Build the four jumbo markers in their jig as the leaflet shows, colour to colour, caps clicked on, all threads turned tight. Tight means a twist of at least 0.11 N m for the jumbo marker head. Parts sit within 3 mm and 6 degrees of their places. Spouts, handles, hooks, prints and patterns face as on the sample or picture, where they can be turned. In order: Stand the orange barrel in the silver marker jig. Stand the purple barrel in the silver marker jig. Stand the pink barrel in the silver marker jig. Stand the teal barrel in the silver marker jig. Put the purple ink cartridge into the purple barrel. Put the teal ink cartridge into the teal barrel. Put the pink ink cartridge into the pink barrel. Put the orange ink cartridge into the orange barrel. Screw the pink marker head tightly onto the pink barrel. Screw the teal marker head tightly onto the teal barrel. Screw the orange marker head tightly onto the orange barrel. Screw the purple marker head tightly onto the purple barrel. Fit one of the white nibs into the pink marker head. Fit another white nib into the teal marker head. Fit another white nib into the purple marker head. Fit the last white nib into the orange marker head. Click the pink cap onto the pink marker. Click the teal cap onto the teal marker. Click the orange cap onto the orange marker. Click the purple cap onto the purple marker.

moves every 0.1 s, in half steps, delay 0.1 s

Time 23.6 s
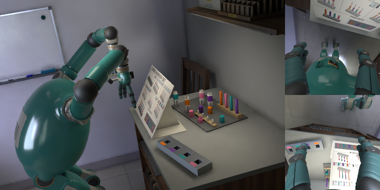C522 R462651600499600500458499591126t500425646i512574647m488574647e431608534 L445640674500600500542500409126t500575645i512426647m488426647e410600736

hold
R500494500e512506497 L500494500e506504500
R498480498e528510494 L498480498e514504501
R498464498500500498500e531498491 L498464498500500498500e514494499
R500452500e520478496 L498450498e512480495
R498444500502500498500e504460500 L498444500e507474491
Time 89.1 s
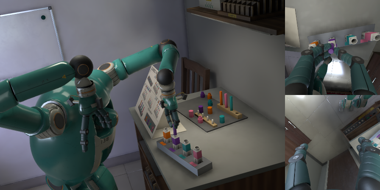C522 R446628478500600501537499593126t500425646i512574647m488574647e376582456 L513675570506600503531501405005t500511645i512489646m488489646e517605640

L502538500496500507500
L500524500
L498514500
L500506500
Lt500500501i500498501m500499501
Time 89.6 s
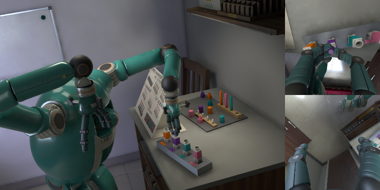C522 R446628478500600501537499593126t500425646i512574647m488574647e375582456 L513683570501600501531501405005t500511645i512490646m488489646e518611642

Lt500500502
Lt500499502i500497501m500498502
L500504502m500499502
Lt500499499i500501500m500500501
L500502502500500500500t500501498i500501499m500499499
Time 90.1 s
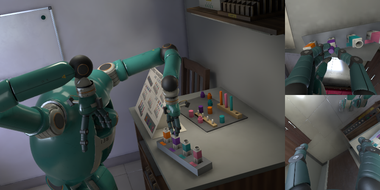C522 R446628478500600501537499593126t500425646i512574647m488574647e375582456 L513683570501600501531501405007t500512647i512487647m488489647e518611642

L500500502t500502498i500499499m500497499
L502496502t500503499i500497500m500496500
L505480503t500504500i500495500m500495500
L512468511t500511500i500489500m500489501
L530468529500500498500
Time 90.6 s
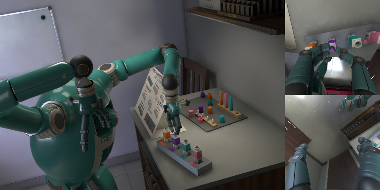C522 R446628478500600501537499593126t500425646i512574647m488574647e375582456 L514680570501600501531501405015t500516646i512484647m488485646e518610642

L552474551500498498500
L569480569500498498500
L577488577501498496500i500499500e476488562
L579492577
L580494575501498496500
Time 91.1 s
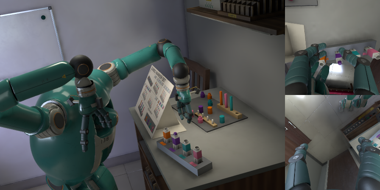C522 R446628478500600501537499593126t500425646i512574647m488574647e375582456 L530674586503600501533500406032t500525646i512476647m488476647e513607656

L577500577503498497500
L579496577503498495500
L577496577
L577494577501498496500
L578496575501496494500
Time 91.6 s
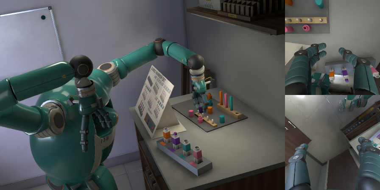C522 R446628478500600501537499593126t500425646i512574647m488574647e375581456 L551673607505600503534501406032t500525646i512476647m488476647e508608667

L580496575
L579496577503498497500
L577498577503498497500e503500497
L578498575501498494500
L580496575
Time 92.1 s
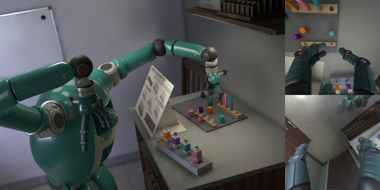C522 R446628478500600501537499593126t500425646i512574647m488574647e375581456 L572672628508600504537501407032t500525646i512476647m488476647e507609669

L579498577502498498500
L576504574502498498500
L566510564
L552516551500498498500
L534520532
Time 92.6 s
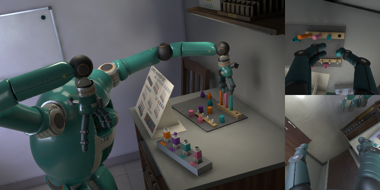C522 R446628478500600501537499593126t500425646i512574647m488574647e375582456 L591673647509599505538501407032t500525646i512476647m488476647e512614662

L517520514
L507514506
L502510502
hold
L500504500
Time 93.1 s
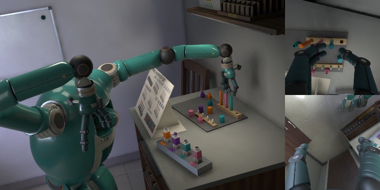C522 R446628478500600501537499593126t500425646i512574647m488574647e375582456 L594677651509599505538501408032t500525646i512476647m488476647e515618657

hold
hold
hold
L498510498t500499500i500501500m500501500
L498522498t500488496i500509498m500509497
L500528500t500496500i500503500m500504500
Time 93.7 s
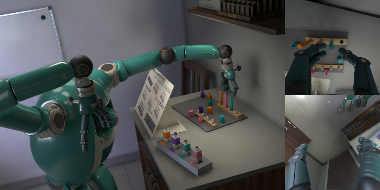C522 R446628478500600501537499593126t500425646i512574647m488574647e375582456 L594679650509599505538501408031t500524646i512476646m488477647e515618657

L500524500t500490497i500508498m500508498
L500518500t500479491i500517494m500517494
L500510500t500503501i500499501m500499501
hold
L500504500t500513505i500492503m500490503
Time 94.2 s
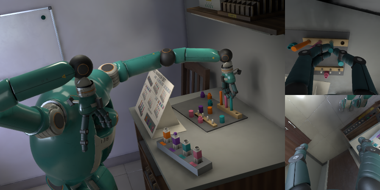C522 R446628478500600501537499593126t500425646i512574647m488574647e375582456 L594684650510599505538501408010t500513643i512486645m488487645e515621657

Lt500506502i500496501m500495501
Lt500501500i500499500m500498500
Lt500499500
hold
Lt500490500i500508500m500509500
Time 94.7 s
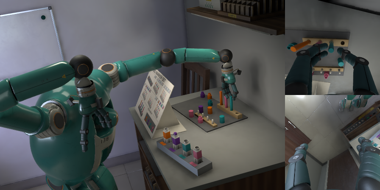C522 R446628478500600501537499593126t500425646i512574647m488574647e375582456 L594684650509599505538501408024t500521646i512480646m488480646e515621657

hold
Li500507500
Lm500503500
Lt500498500
Lt500496500i500504500m500502500
Lt500495499i500505499m500503499
Li500506499m500504499
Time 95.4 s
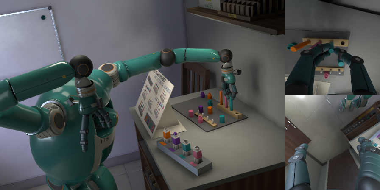C522 R446628478500600501537499593126t500425646i512574647m488574647e375582456 L594684650509599505538501408007t500512646i512487647m488488647e515621657

Lt500495498i500506498
Lt500495497i500506497m500505498
Lt500495496
hold
hold
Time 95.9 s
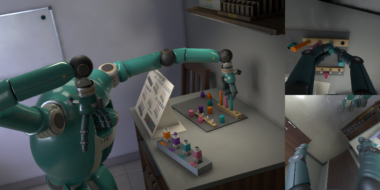C522 R446628478500600501537499593126t500425646i512574647m488574647e375582456 L594684650509599505538501408005t500511645i512490646m488489646e515621657

L500482500
L498464498
L484448480
L468444458
L453450436
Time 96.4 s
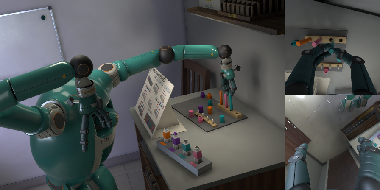C522 R446628478500600501537499593126t500425646i512574647m488574647e375582456 L592676647510599505538501408005t500511645i512490646m488489646e514617659

L442464421
L437472416
L435474414e490470508
L435476414
L436476412
